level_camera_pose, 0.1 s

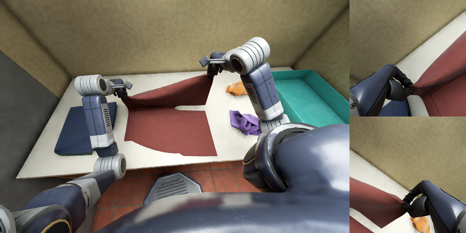R 163 349 454, -2 97 24, -8 -24 97, 0, tips 17 38 125, 21 53 126, 8 51 126, -13 47 121, -28 48 109. L -263 464 424, 0 100 10, 8 10 -99, 1, tips 14 -37 125, 22 -52 126, 5 -54 127, -12 -47 122, -28 -49 109. Base. Head -14 57. Camera 613, 0 84 54, 100 0 0
R541587364498597524492476597000t500500500i500500500m500500500r500500500l500500500 L434616356500600510508510401001t500500500i500500500m500500500r500500500l500500500 B500500500 E500500

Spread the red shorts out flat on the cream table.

R537587368498597524490476597000t503541477i497475488m496488493r500501500 L430616358499600510510510401000t506458477i496524488m500514493l500499500 B486501489
